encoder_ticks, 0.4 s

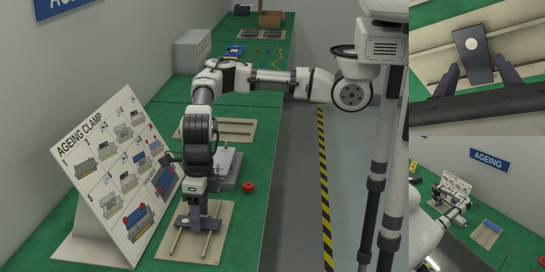R joints 4 94 -91 102 -86 87 -81, 583 375 30, -1 1 -100, -2 -100 -1, 63. Torso joints 561. Base. Camera 361 1310 657, 20 -89 -40, -98 -21 -2
2090,3115,1009,3208,1067,3043,1131,63,561,0,0,2048

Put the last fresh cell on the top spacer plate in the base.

2090,3113,1005,3208,1063,3040,1130,43,561,0,0,2048
